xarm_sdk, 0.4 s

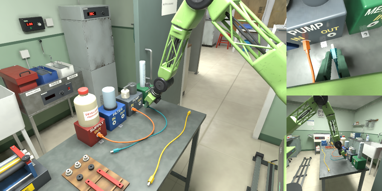R 888 -102 42, 52 -3 -85, 0 -100 4, 17. Base. Camera 343 695 662, 50 -71 -49, -82 -57 -2
arm.set_servo_cartesian([887.6, -102.0, 41.6, 177.6, -31.4, 1.0])
arm.set_gripper_position(138)
base.move(0.0, 0.0, 0.0)

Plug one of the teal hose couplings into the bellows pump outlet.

arm.set_servo_cartesian([905.4, -107.2, 41.4, 177.6, -31.4, 1.0])
arm.set_gripper_position(0)
base.move(0.0, 0.1, 0.0)
